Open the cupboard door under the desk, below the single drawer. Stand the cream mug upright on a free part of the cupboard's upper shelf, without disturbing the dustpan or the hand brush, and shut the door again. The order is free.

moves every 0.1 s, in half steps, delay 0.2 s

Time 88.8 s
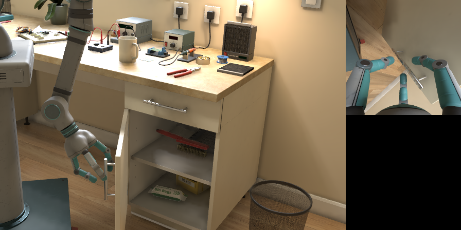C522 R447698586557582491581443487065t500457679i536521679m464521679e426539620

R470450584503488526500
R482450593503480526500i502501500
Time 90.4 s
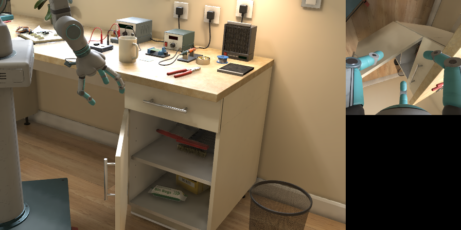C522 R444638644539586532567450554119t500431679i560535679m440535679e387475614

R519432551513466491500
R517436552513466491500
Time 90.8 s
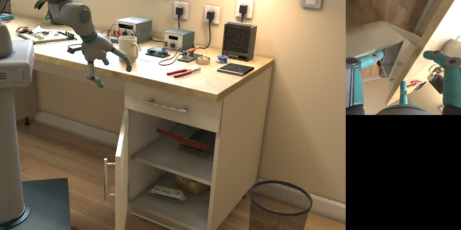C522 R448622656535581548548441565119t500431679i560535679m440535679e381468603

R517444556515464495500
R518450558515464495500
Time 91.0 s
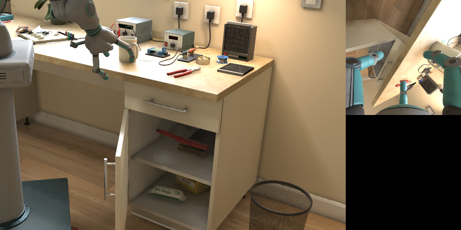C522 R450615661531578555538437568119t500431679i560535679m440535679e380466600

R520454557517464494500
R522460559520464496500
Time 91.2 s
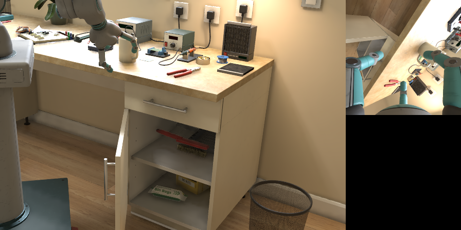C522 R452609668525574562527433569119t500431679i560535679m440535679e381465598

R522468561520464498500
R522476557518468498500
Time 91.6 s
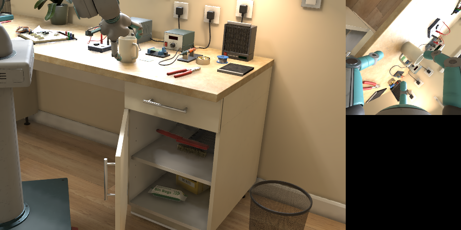C522 R455600681509565575507424565119t500431679i560535679m440535679e390467600

R511496524510486500500
R507498513
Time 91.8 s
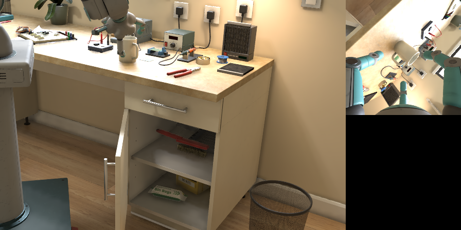C522 R457597687500560580500420560119t500431679i560535679m440535679e395470601

R503500504504498499500
hold
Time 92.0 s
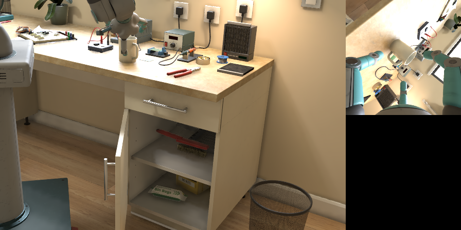C522 R458597690496558582497418558119t500431679i560535679m440535679e399472603

R500500500
hold
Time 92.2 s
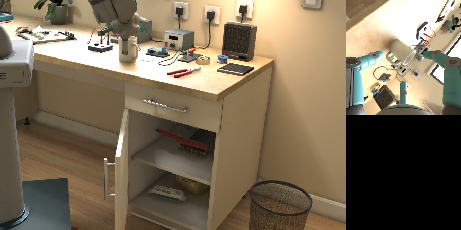C522 R458597690495557582497418557119t500431679i560535679m440535679e400472603

R501500504
R500504508
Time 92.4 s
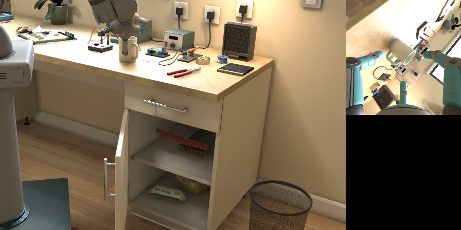C522 R458597690495556583497417556119t500431679i560535679m440535679e400472603

R499510515
R498518523
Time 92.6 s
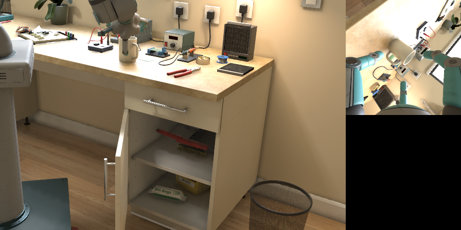C522 R458597691495556583497417556119t500431679i560535679m440535679e400472603

R499526535
R497532544
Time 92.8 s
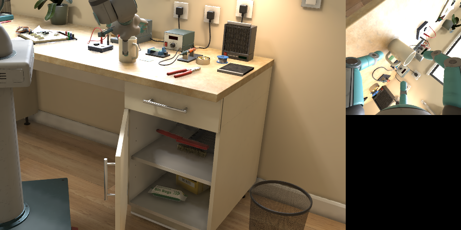C522 R458598693495556583497417556119t500431679i560535679m440535679e401473604

R497532546498500500500
R498528541
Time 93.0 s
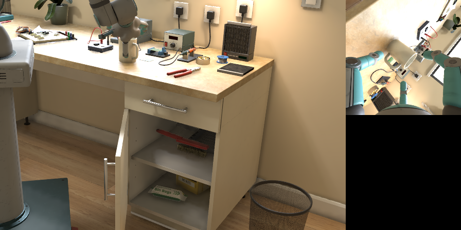C522 R458602697495556583497417556119t500431679i560535679m440535679e402475607

R499524535
R498522529
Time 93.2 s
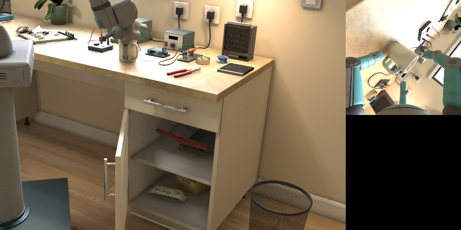C522 R458605702495557582497418557119t500431679i560535679m440535679e404478611

R498518523t500505500i496498500m504497500
R498514519
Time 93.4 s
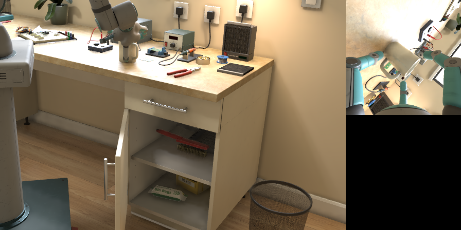C522 R458608705495557582497418557119t500431679i560535679m440535679e405480614

R498508513t500505500i496498500m504497500
R499506506t500505500i496497500m504498500
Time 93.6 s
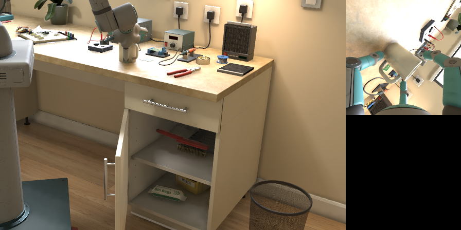C522 R457610708495557582497418557115t500433679i559534679m442534679e406482616

R500506502t500505500i496497500m504498500
R500506500t500505500i496497500m504498500
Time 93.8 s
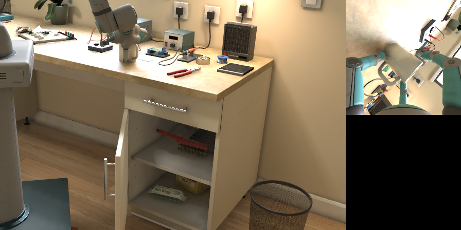C522 R457611709495557582497418557109t500436679i556533679m444532679e407482617

R500508500t500505500i496498500m504498500
R500508500t500505500i495498500m504497500
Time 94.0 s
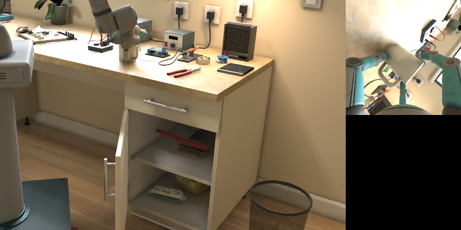C522 R457611709495557582497418557103t500440679i554531679m446531679e407483618

R500508500t500505500i495498500m504497500
R500506500t500505500i496498500m505497500
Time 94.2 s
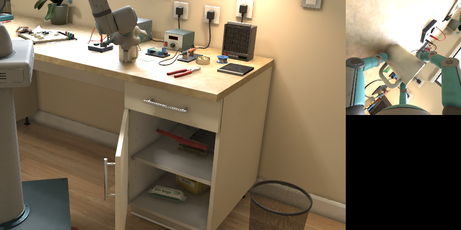C522 R457613709495557582497418557098t500443679i552529679m449530679e407483618

Rt500505500i496497500m505498500
Rt500505500i496497500m500501500
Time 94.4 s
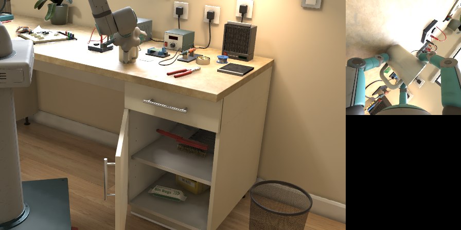C522 R457613709495557582497418557092t500446679i549528679m450528679e408484618

Rt500505500i500500499
Rt500501500i499500500m502499500
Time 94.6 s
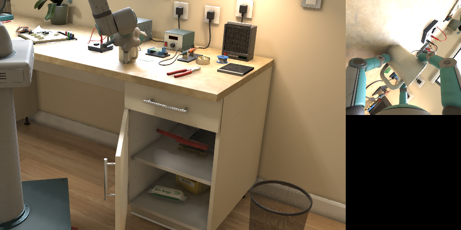C522 R457613709495557582497418557088t500449679i547527679m452528679e408484619

R500500500t500504499i492496499m510494498
Ri492496499
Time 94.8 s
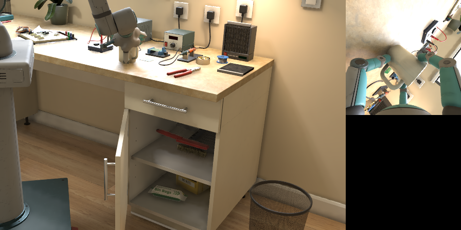C522 R457614709495557582497418557087t500451679i547527679m450529679e408484619

Rt500505499i491495498m510495498
Rt500505499i490495498m511495498
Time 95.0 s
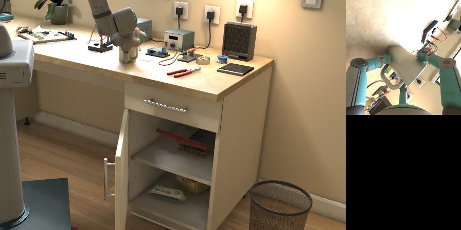C522 R457613709495557582497418557084t500452679i546526679m452527679e408484619

Rt500505499i489495498m512495498
Rt500505498i487495497m513495497
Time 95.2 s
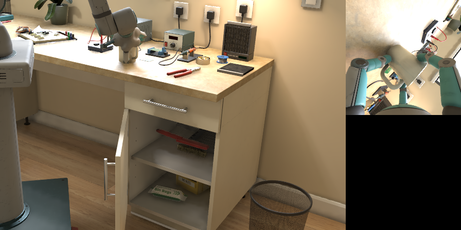C522 R457613709495557582497418557083t500453678i546526679m453526679e408484619

Rt500505499i486494497m514494497
Rt500505498i485494496m515494496
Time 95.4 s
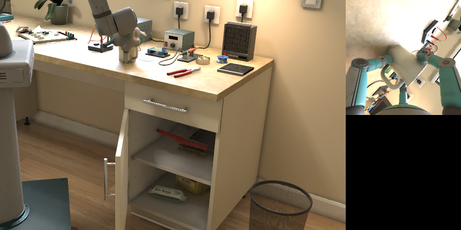C522 R457613709495557582497418557081t500454678i546525679m453526679e408484619

Rt500505499i484493496m517493496
Rt500506498i483493495m518493495
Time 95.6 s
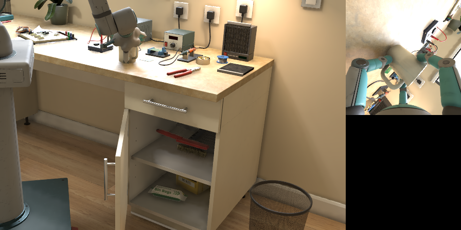C522 R457613709495557582497418557080t500456678i546525679m453526679e408484619

Rt500506499i481492495m519493495
R500498500t500507498i480492494m520492494
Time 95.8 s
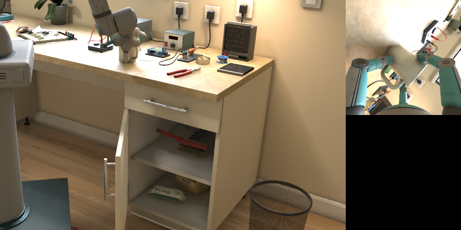C522 R457613709495557582497418557079t500456677i545525679m454526679e408484619

R500492500i479492494m521492494
R500482498t500507498i478492493m522492494
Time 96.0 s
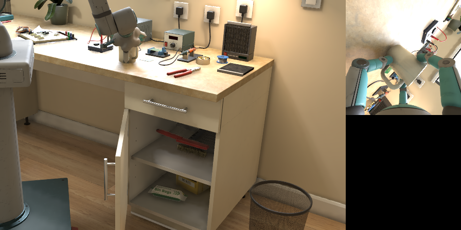C522 R457613709495557582497418557079t500457677i545525679m454526679e408484619

R500470498m523493494
R497456495498500500500t500504499i477496494m524496494
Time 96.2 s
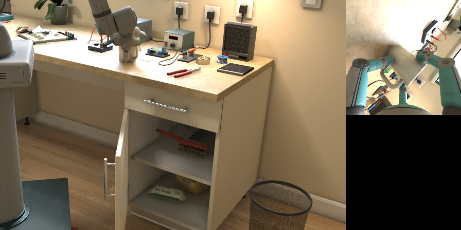C522 R457613709495557582497418557076t500459677i545523678m454524678e408484618

R493446487496500499500m524497494
R490450482494500499500t500502500i477498494m523498494
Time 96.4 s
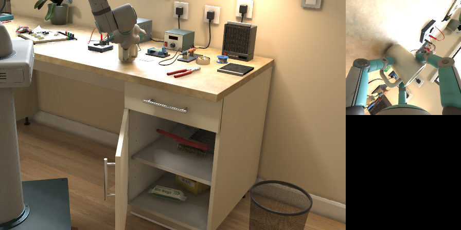C522 R457609709495558582497418558074t500461676i545521678m454522678e406482617

R490460482492498500500
R493470483492498500500t500501500i477499494m523499494
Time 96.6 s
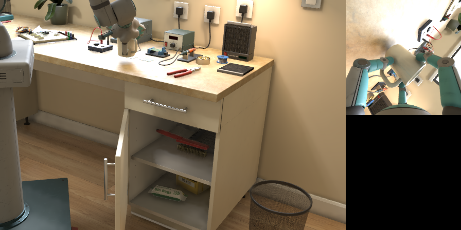C522 R456604707495560580497420559074t500461676i545521678m454522678e403478614

R493480487
R496488493498500500500
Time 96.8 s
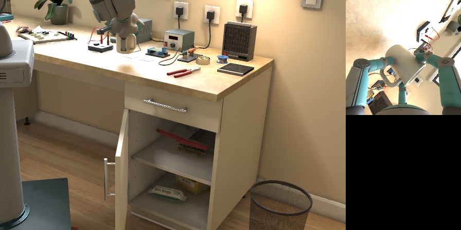C522 R455600705495562578496422562074t500461677i545522678m454522678e400475611

Ri477500494m523499494
Rt500499500m523500494
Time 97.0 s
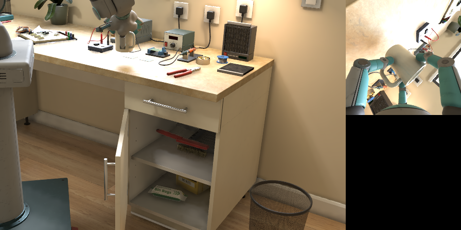C522 R454599704495563577496423563074t500461677i545522678m454523678e398473610

Ri476500494
Rm524500494
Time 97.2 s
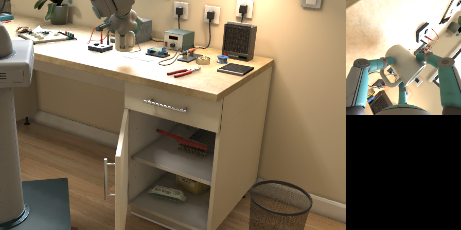C522 R454599703495564577496423564074t500461677i545522678m454523678e397473609

R501498496
R500496490
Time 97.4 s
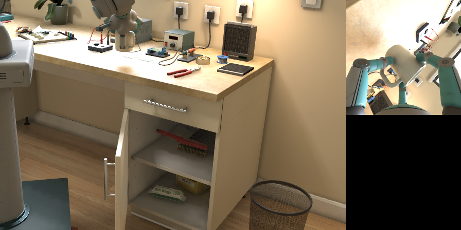C522 R454599703495564577496423564075t500460677i545522678m454523678e397473609

R500496478
R499496464
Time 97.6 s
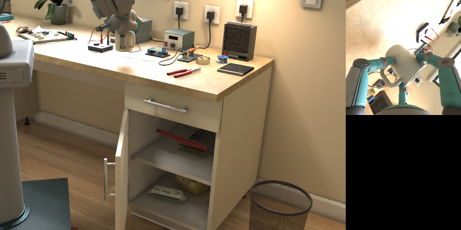C522 R454599703495564577496423564075t500460677i545522678m454523678e397473609

R500498447498498500500
R499496433
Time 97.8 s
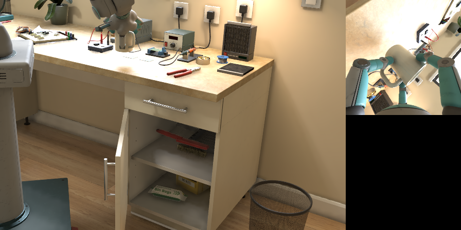C522 R454598700495564577496423564075t500460677i545522678m454523679e397472608

R499496416
R499500404498498498500
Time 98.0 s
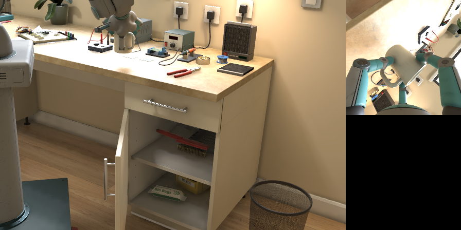C522 R454598694494564576496424564075t500460677i545522678m454523679e397471605

R500504398
R499508396
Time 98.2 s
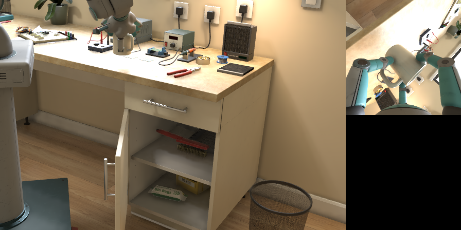C522 R454598684495565576496424564075t500460677i545522678m454523679e396470601

R504516397
R508522398t500499501
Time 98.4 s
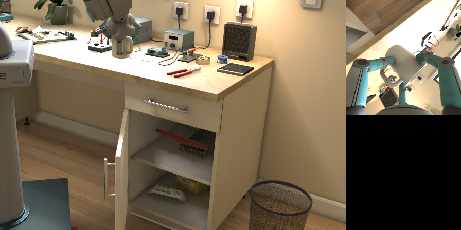C522 R454599673495565576495424565075t500460677i545522678m454523679e395468596

R513534403
R519546411
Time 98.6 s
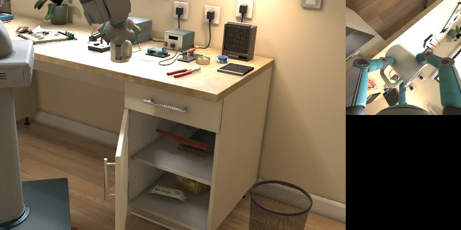C522 R455601662495565576495424565075t500460677i545522678m454523679e395468592

R527560419
R533570430
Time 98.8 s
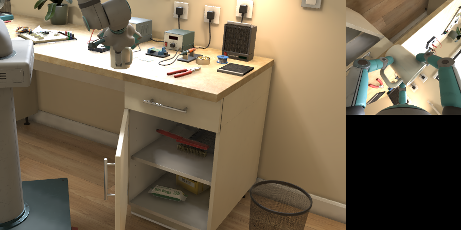C522 R456605651494565576495424565076t500459677i545522678m454523679e398469588

R535580442
R540584453
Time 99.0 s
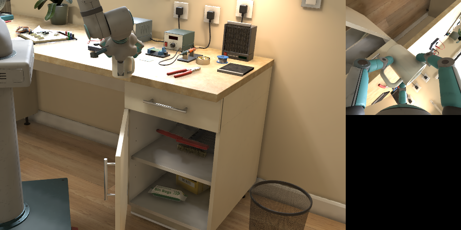C522 R460612643494565576495424565076t500459677i545522678m454523679e404473584

R543586463498502500500
R545588471498504500500
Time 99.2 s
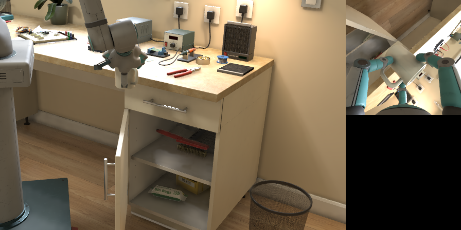C522 R464621637494565576495424565076t500459678i545522678m454523679e413479581

R546588476500506498500
R547590480500506498500
